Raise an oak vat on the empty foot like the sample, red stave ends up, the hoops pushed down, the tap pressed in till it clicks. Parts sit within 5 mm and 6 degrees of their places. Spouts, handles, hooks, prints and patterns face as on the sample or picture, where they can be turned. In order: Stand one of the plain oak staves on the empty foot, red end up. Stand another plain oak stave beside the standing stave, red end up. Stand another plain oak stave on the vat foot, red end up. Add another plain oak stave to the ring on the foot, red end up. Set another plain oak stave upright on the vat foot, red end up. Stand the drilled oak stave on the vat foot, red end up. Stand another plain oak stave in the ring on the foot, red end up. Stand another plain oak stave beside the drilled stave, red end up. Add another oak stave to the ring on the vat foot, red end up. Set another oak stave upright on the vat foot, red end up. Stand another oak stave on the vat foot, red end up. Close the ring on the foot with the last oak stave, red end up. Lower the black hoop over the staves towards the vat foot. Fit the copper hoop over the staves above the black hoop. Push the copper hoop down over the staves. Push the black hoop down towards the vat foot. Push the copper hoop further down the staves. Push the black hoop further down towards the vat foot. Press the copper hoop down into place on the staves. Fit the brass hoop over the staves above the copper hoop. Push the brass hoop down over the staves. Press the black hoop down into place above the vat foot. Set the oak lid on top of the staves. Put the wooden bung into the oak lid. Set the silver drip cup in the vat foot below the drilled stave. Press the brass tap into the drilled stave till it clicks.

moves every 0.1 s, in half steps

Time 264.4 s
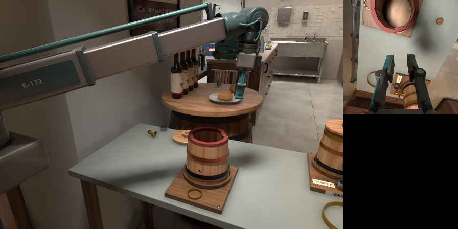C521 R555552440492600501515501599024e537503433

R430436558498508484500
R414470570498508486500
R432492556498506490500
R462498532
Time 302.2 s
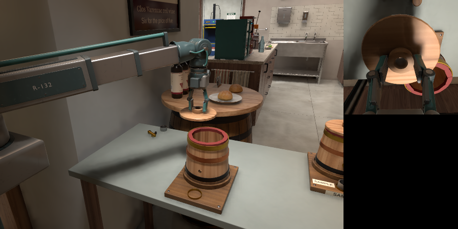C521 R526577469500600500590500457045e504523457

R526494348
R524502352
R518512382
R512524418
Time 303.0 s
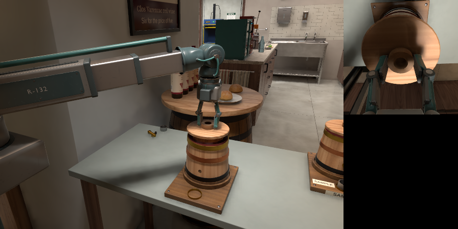C521 R531580439500600500590500457045e507526432

hold
hold
R500508500
R500518502
R500524502502500500500
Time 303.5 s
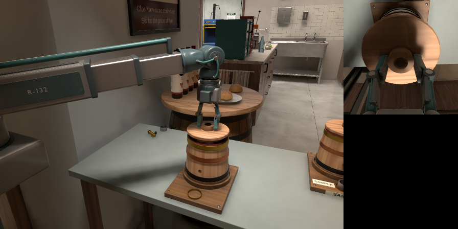C521 R531582439500600500590500456045e507527432

R500526500
R500522500
R500516500
hold
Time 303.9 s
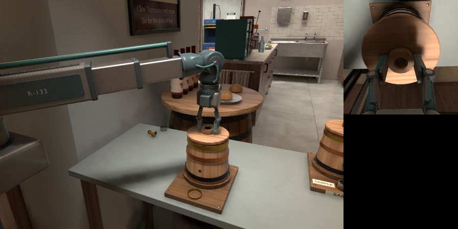C521 R531585439500600501590500457045e507530431

hold
R500500500
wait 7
R500498500500500500515
R500500500
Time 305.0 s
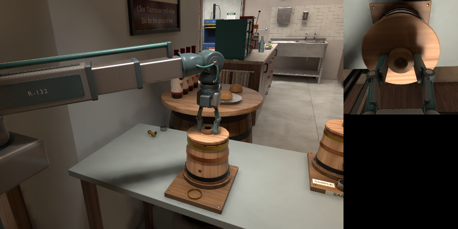C521 R531585439500600501590500457045e507530431

hold
hold
hold
hold
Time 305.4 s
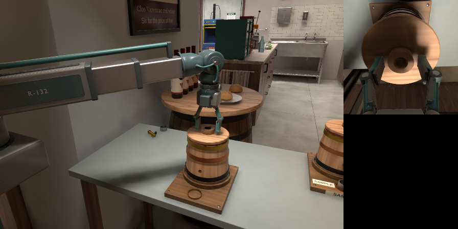C521 R531585439500600501590500457060e507530431

hold
R500490500
R502476502
R510464526
R526460564
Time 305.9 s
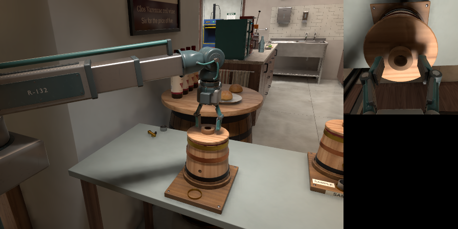C521 R531582440500600501590500456060e507527432

R540464602
R552470628
R552486632
R550510626500500500490
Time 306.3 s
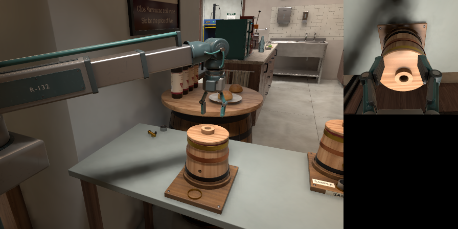C521 R539576459500600500590500457060e516522449

R542544608
R536578592
R530608576
R526630564
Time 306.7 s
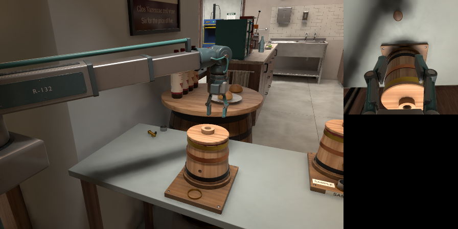C521 R545587475500600500590500457050e523531464

R522644558
R520648554
R518634548
R516608538500500500500
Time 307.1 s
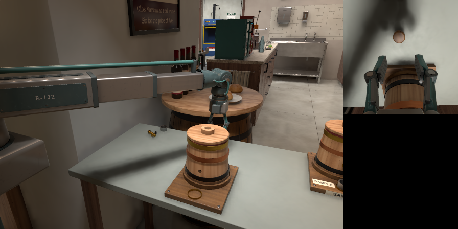C521 R549611485500600500590500457050e527552473

R510570526
R506536514
hold
hold
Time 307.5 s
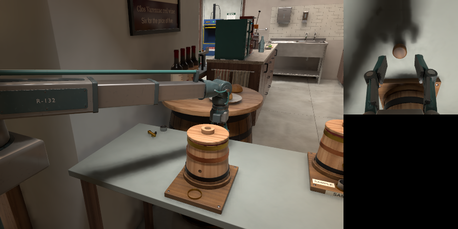C521 R550620488500600500590500457050e528560476

hold
R498506500
R498516500
R498534500
R498548500
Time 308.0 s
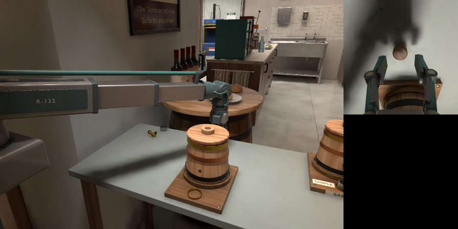C521 R550622488500600500590500457050e528562476

R498550500
R498544500
R498526502
hold
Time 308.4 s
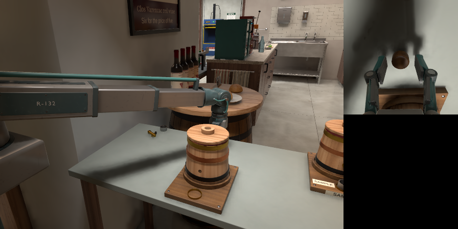C521 R550630488500600500590500457050e528569476

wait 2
R500500498500500500460
R500500498500500500460
R500500500500500500460
R500500500
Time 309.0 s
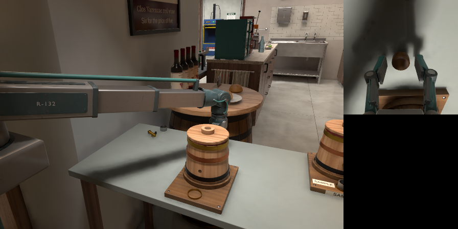C521 R549630488500600500590500457050e528569476

hold
R500500500500500500460
R500500500500500500464
hold
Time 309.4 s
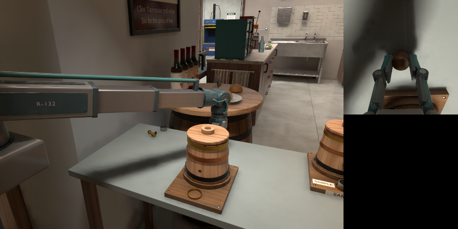C521 R549630488500600500590500457030e528569476

hold
hold
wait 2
R500478500
R500452498
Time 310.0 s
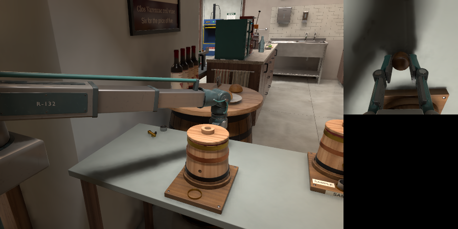C521 R549630488500600500590500457029e528569476

R498414494
R494384486
R492362478
R490350474
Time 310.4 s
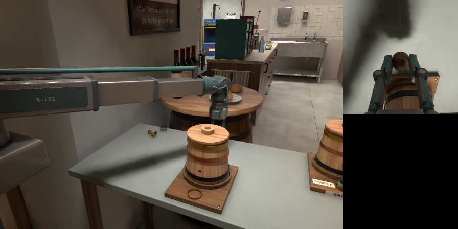C521 R549613486500600500590500457029e527554474

R488344470
R486346470
R484354462
R480368450
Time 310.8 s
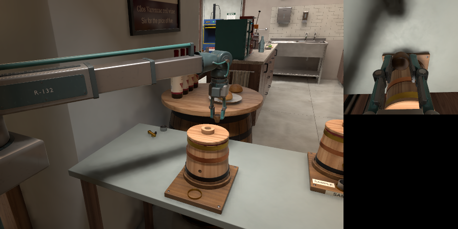C521 R547587481500600500590500457029e524531470

R474394430
R466422408
R456454386
R450478368
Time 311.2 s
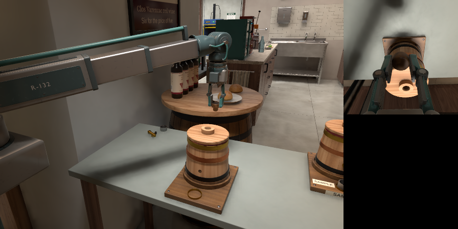C521 R542572467500600500590500457029e519518457

R446494356
R446500356
R456514384
R468524422
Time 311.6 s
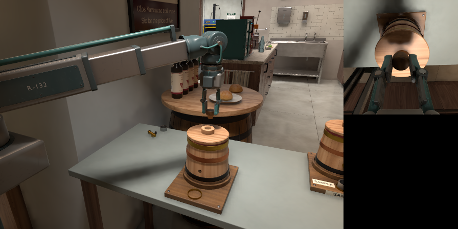C521 R533571444500600501590500457029e509518436

R484524460
hold
hold
R500502500
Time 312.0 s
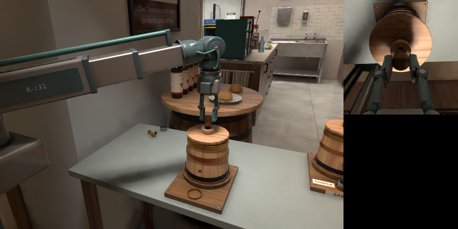C521 R531574439500600500590500457029e507521432

hold
hold
hold
R500504500
R500510500
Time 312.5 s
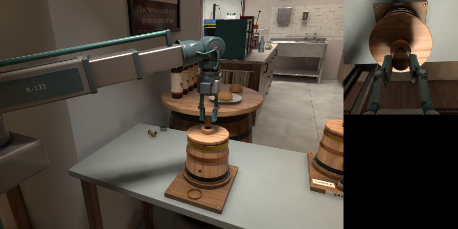C521 R531575439500600500590500457029e507521432

R500518500
R500524502
R500526502
R500528502
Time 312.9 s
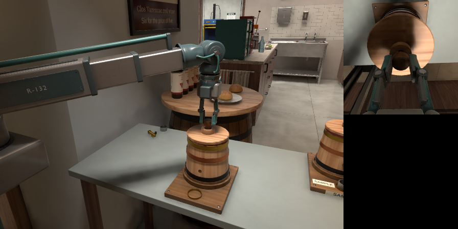C521 R531578439500600500590500457029e507524432

R500526500
R500526500
R500526500
R500522500
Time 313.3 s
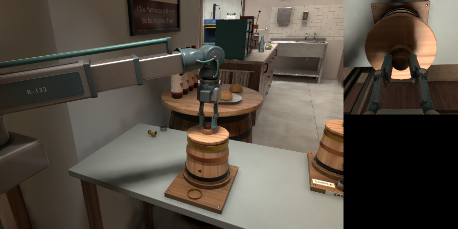C521 R531581439500600500590500457029e507527432

R500512500
R500506500
hold
R500504500
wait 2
R500500500
hold
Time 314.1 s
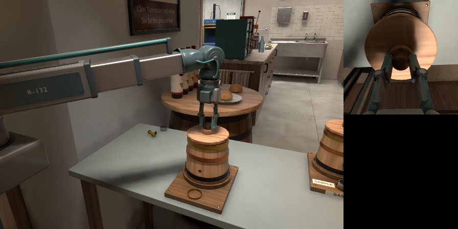C521 R531581439500600500590500457029e507527432

hold
hold
R500500500500500500516
hold
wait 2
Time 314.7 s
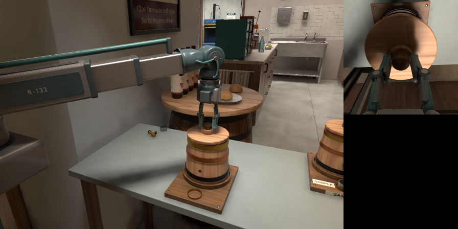C521 R531581439500600500590500457040e507527432

hold
hold
R500496500
R500482500
R496466512
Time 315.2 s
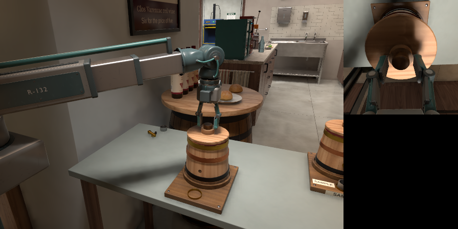C521 R531581439500600500590500457046e507526432

R484452542502500498500
R470450578504500498510
R456462610506500498500
R450480628508500496500
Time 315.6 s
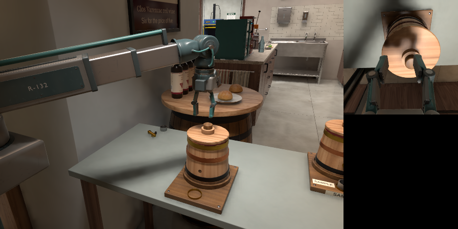C521 R527573450501600502590500457047e503520440

R448502634508500496500
R448526634510500496500
R448548632510500496500
R450562630510500496500
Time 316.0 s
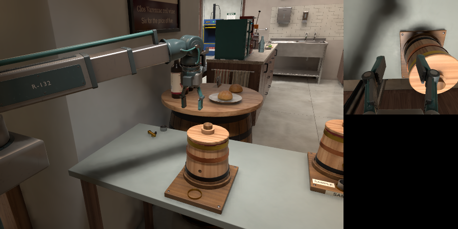C521 R518576472504600507590500457056e494522456

R450572630510500496500
R450574630510500496500
R450576630510500496500
R450576628510500496500
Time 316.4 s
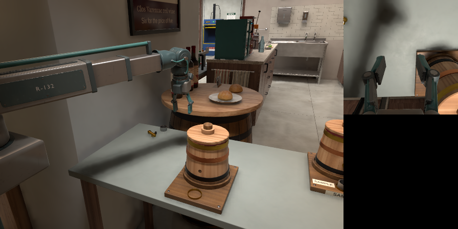C521 R510588494506599512590500456056e486533473

R450576628510500496500
R450576628510500496500
R450576628510500496500
R450576628510500496500
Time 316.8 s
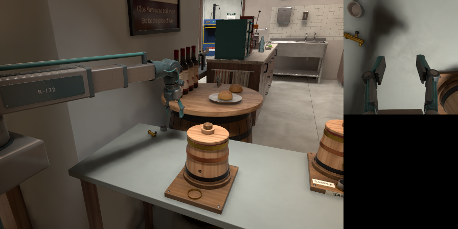C521 R501601515508598517590500456056e478544489

R450576628510500496500
R450576628508500496500
R450576628508500496500
R452570622508500496500
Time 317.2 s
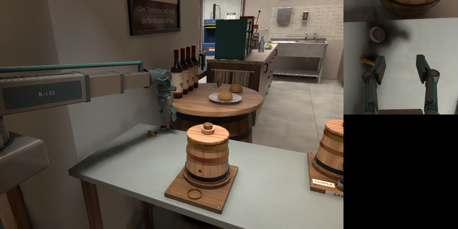C521 R493613537511597521590499456056e470556506

R460558600508500498500
R472542572506500498500
R484524540
hold
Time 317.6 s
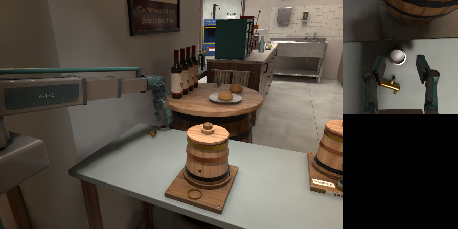C521 R487622551512596524590500456056e465564517

hold
hold
R496512498
R492524498
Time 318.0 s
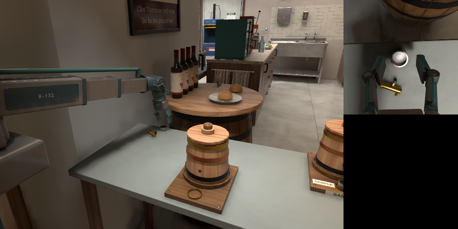C521 R487622551512596525590500456056e465564517

R492542498
R494550500
R498546500
R500534500
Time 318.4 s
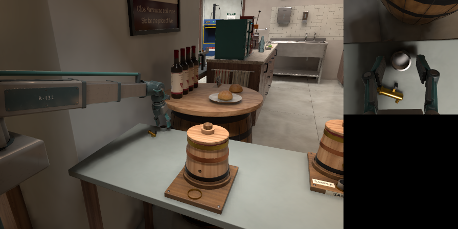C521 R486630551512596525590500456056e464570517

R500520500
hold
hold
hold
R500500500500500500460
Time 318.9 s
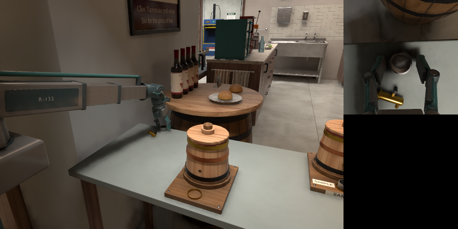C521 R486632551512596525590500456056e464573517

R500500500500500500460
R500500500500500500460
R500500500500500500460
R500500500500500500460
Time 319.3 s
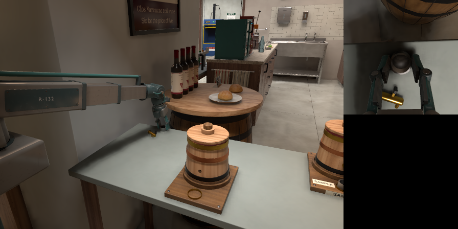C521 R486632551512596525590500456038e464573517

R500500500500500500490
R500500500500500500490
R500500500500500500490
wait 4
R500478498
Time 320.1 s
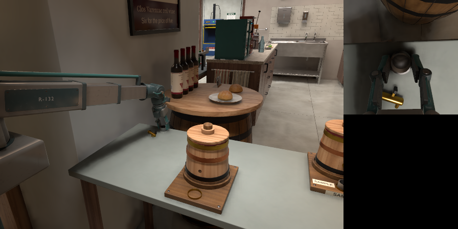C521 R486632551512596525590500456038e464573517

R500456492
R502444460
R504450422
R506466380
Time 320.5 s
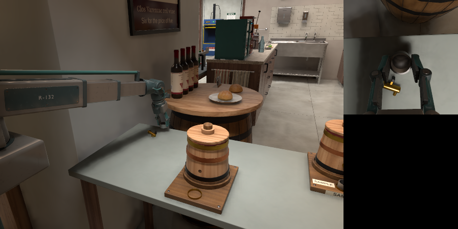C521 R486625546512596525590500456038e464566512

R508480354
R509490340
R509494334
R509494334
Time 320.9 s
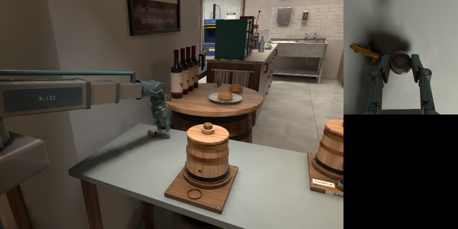C521 R488622521512596525590500456038e464563488

R509494334
R511492334
R511492334
R509492334
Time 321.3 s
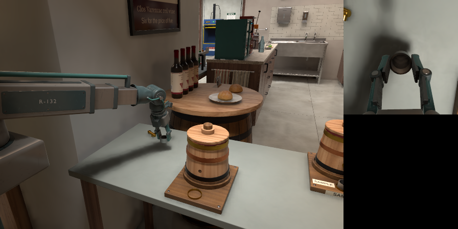C521 R489621493512596525590500456038e463562463

R509494334
R509494334
R509494336
R509494336
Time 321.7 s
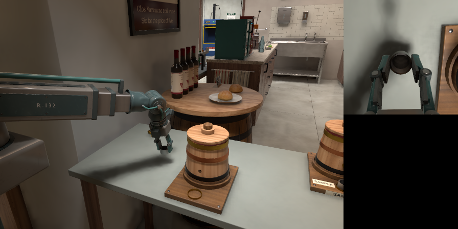C521 R491620465512596525590500456038e462560439

R511494336
R517494338
R529494344
R548496356
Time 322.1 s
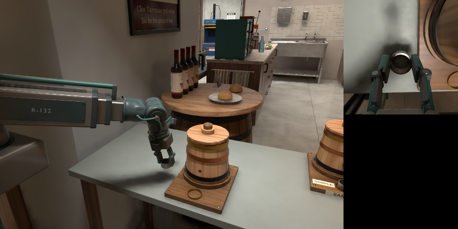C521 R493619438512596526590500456038e463559416

R572498370
R600498384
R614502398
R602514422
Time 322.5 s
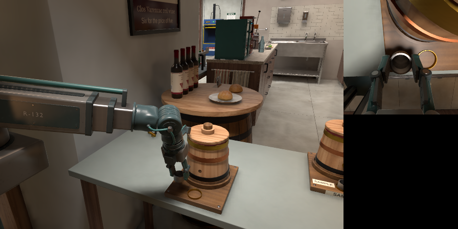C521 R507618417512596525590500456038e476559400

R576524446
R542524472
R518514488500500500500
hold
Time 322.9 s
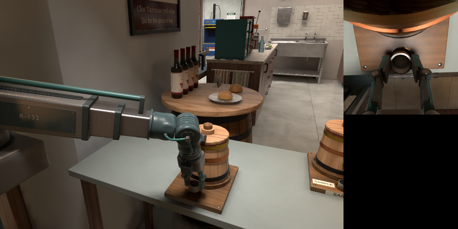C521 R517622410512596525590500456038e486562395

hold
R500500500
hold
R500502500
R500508500
R500516500
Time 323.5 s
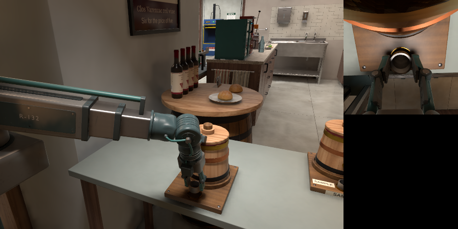C521 R517623410512596525590500456038e486563395

R500524500
R500526500
R502522500
R502514500498500500500
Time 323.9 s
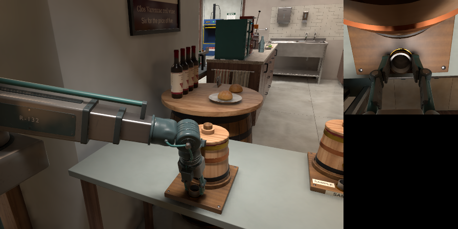C521 R517626410512596525590500456038e486566395

R500508500
hold
hold
hold
R500500500500500500514
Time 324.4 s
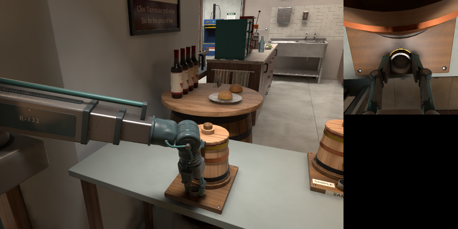C521 R517627410512596524590500456038e486567395

hold
hold
hold
hold
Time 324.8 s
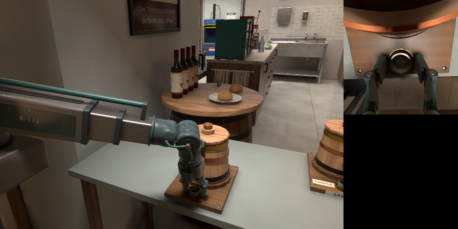C521 R517627410512596524590500456052e486567395

hold
R500498500
R498488498
R494474496
R474454498500494500500
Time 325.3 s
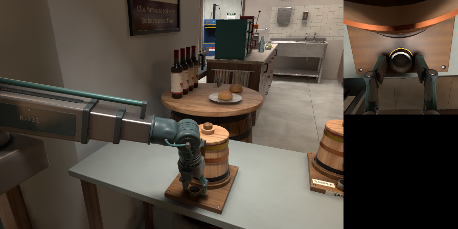C521 R517626410512596524590500456052e486565395

R450442504498488498500
R418438524494480498500
R396446544490472498500
R396456570490468498500
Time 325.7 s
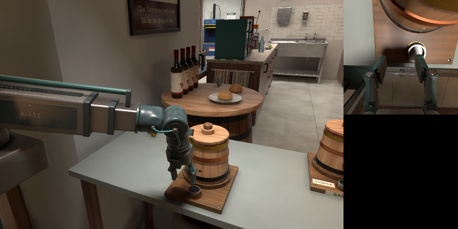C521 R506616413510597523594498465052e475557398

R410468590490464498490
R438478614490464500500
R462488634490464500500
R482496650490464500500
